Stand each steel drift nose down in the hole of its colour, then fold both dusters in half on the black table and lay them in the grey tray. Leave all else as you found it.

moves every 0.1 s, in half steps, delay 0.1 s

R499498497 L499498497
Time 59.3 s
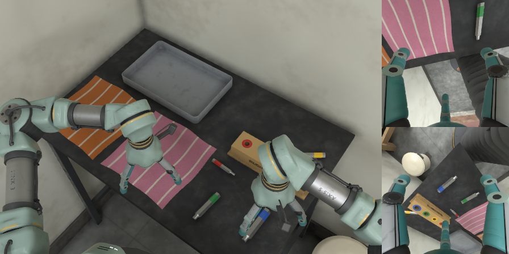C555 R536740359500600500406500535142t500418647i571541647m429541647e588700316 L461747391500600500594500465142t500582647i571459647m429459647e391696394

Le501488498
Le499464493
Le496444488
Le499428482
Le502422479
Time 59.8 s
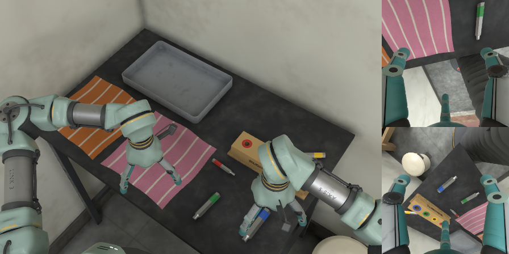C555 R536740359500600500406500535142t500418647i571541647m429541647e588700316 L461748391500600500594500465142t500582647i571459647m429459647e391690393

Le504418476
Le509418473
Le515418469
Le518418466
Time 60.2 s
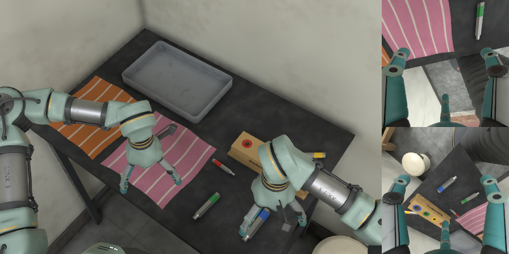C555 R536740359500600500406500535142t500418647i571541647m429541647e588700316 L461748390500600500594500465142t500582647i571459647m429459647e392677389

Le524418464
Le528422464
L498496499
Le516466483
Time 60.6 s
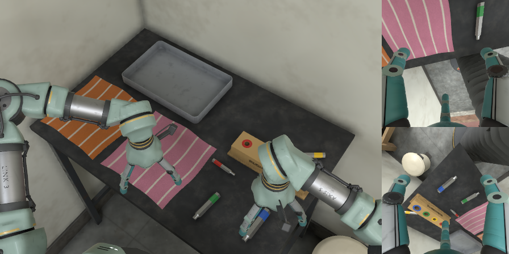C555 R536740358500600500406500535142t500418647i571541647m429541647e588700316 L461747390500600500594500465142t500582647i571459647m429459647e395664383

hold
hold
hold
hold
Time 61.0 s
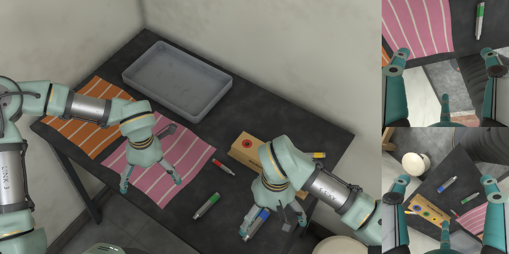C555 R536740359500600500406500535142t500418647i571541647m429541647e588700316 L461747391500600500594500465142t500582647i571459647m429459647e396662382

B501501499
B508504495
B520509488
B533514480
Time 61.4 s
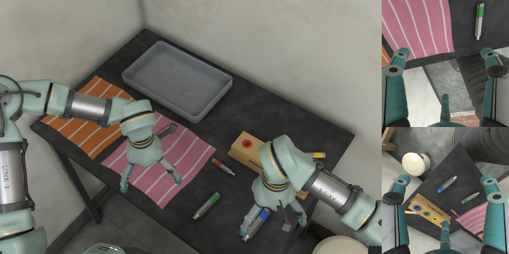C555 R537739361500600501407500537142t500418647i571541647m429541647e589700318 L463747394500600500593500463142t500582647i571459647m429459647e397662386

B541518475
B543519473
B539517476
B530513481
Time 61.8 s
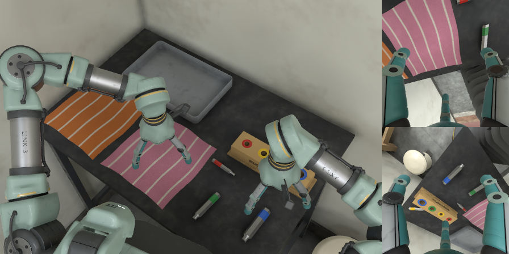C555 R542741376500600499410500543142t500418647i571541647m429541647e590700326 L470748414500600499590500457142t500582647i571459647m429459647e404663408

B516507490
hold
hold
hold
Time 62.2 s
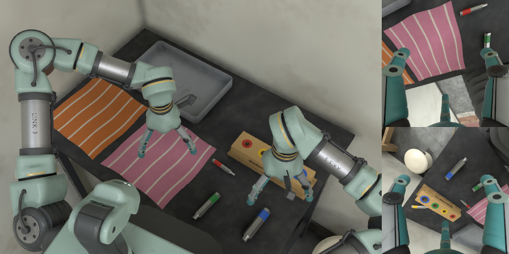C555 R543740375500600500410500544142t500418647i571541647m429541647e591700328 L471747415500600500590500456142t500582647i571459647m429459647e405662413

hold
hold
hold
hold
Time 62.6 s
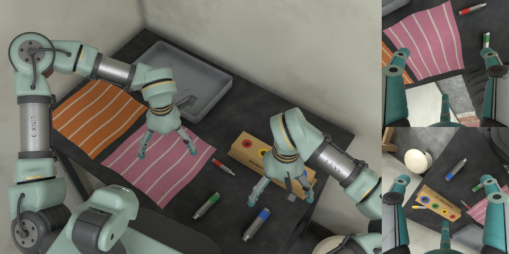C555 R543740376500600500410500544142t500418647i571541647m429541647e591700328 L471748416500600499590500456142t500582647i571459647m429459647e406662413

hold
hold
hold
hold
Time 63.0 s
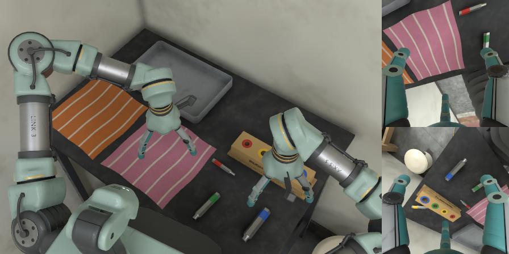C555 R543740375500600500410500544142t500418647i571541647m429541647e591700328 L471747415500600500590500456142t500582647i571459647m429459647e406662413

hold
hold
hold
hold
hold
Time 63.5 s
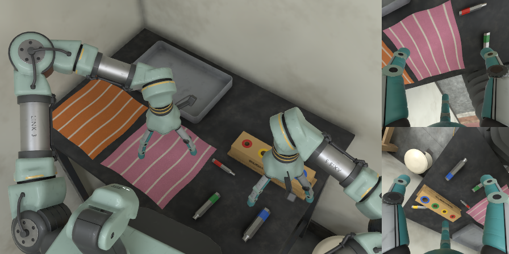C555 R543740376500600500410500544142t500418647i571541647m429541647e591700328 L471747415500600500590500456142t500582647i571459647m429459647e406662413

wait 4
R496494500500492500500t500502500i499499500m501499500 L488498502500492500500t500498500i498501500m502501500
R494488504500482500500t500510500i492495500m508495500 L476496505500482500500t500490500i491505500m509505500
R489480511500464500500t500512500i490494500m510494500 L453496513500464500500t500488500i490506500m510506500
R482472518500448500500t500510500i491495500m509495500 L433496520500446500500t500490500i490506500m510506500e435516501
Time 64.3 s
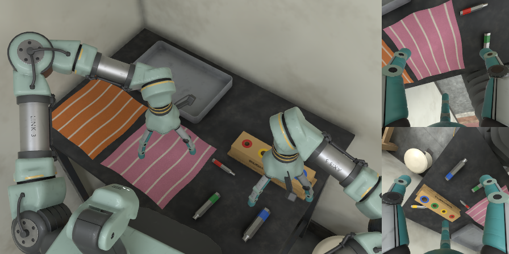C555 R543739376500600500408500540135t500425647i565538647m435538647e590698329 L470747416500600500592500460134t500575647i565462647m435462647e403662413

R477464525500430500500t500507499i491495499m509495499 L411498530500428500500t500493500i491505500m509505500e408532503
R472460530500416500500t500506500i491495500m509495500 L397496535500416500500t500494500i490506500m510506500e391548502
R472456531501408498500t500505500i491495500m509495500 L386496539500408500500t500495500i490506500m510506500e382554496
R471458533500404500500t500506500i490494500m510494500 L384496538502406501500t500494500i490505500m510505500e382562492
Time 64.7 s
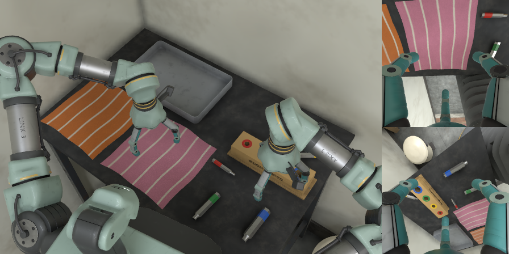C555 R540734380500600499400500504110t500435647i554531647m446531647e587692333 L457747420500600499600500496109t500565647i553469647m447469647e387668413

R472460531500402500500t500507500i490494500m510494500 L391496537502410501500t500493500i490505500m510506500
R473464532500402500500t500508500i490494500m510494500 L403498531502420501500t500492500i490506500m510506500e410548482
R473468532502402501500t500508500i490494497m510494497 L425498523499438502500t500492500i490506500m510506500e434544487
R473472532502404501500t500508500i490494494m510494494 L446498516499456502500t500491500i490506500m510506500
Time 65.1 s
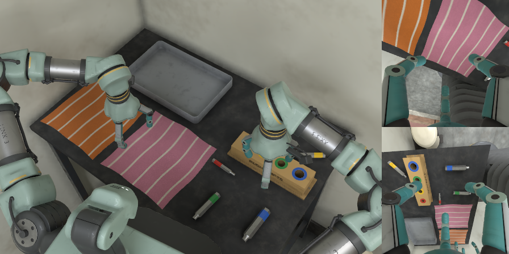C555 R535729385500600499411500454086t500444647i542524647m458524647e582684337 L440747426501600500591499542085t500556647i541476647m459476647e371676410

R473476532502404501500t500508500i490494490m510494490 L470496509499474502500t500491500i496503500m505503500
R473480532500402500500t500508500i489494489m511494489 Lt500491500i496503500m504502500
R473486532500402500500t500512494i491495492m509495492 L496496498502496501500t500489500
R473490532500402500500t500512490i497498496m503498496 Lt500495499i491505498m509505498
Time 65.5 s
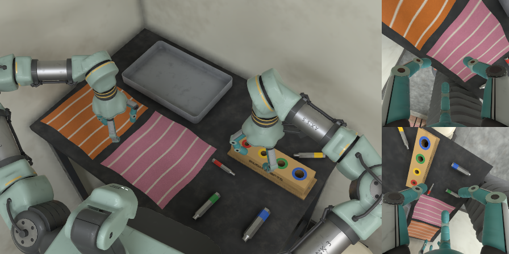C555 R530725392500600499451500413055t500456645i527515634m473515634e577679341 L435747428500600499583500556065t500543647i534481647m466480647e368679409

R474498530500404500500t500512488i498499499m502499499 Lt500497500i499500500m501501500
R474502530502404501500t500511492i499500499m501500499 Lt500497500i501499500
R474510530502402501500t500507500i493496497m507496497
R475514533502402501500t500495504i499499499m501499499 Lm498499500
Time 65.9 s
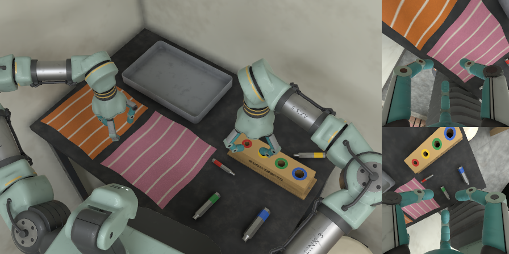C555 R526725397500600500501500400040t500471635i524514632m476514632e572677345 L435747428500600500583500556059t500538647i532481647m468482647e367679409

R473520532500402500500t500497500
R473526532500404500500t500501495i502501501m498501501
R473534532500402500500t500505495i501501501m499501501
R473540532500402500500t500501498i498499499m502499499
